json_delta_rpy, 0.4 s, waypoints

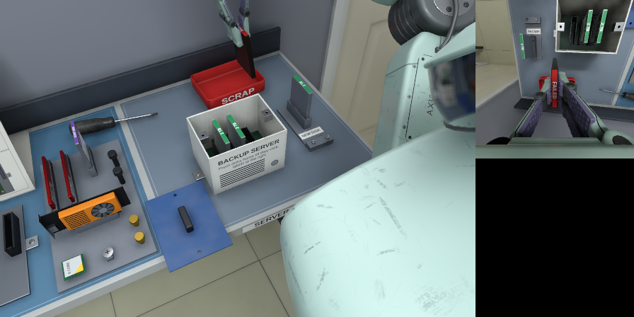R 684 -5 232, -1 -13 -99, -2 99 -13, 9. Camera 104 249 611, 60 -24 -77, -42 -91 -4

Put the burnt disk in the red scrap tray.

{"arm": {"position": {"x": 125.2, "y": -45.7, "z": -85.3}, "rotation": {"roll": -17.4, "pitch": -1.2, "yaw": 1.6}, "grip": 0.00}}
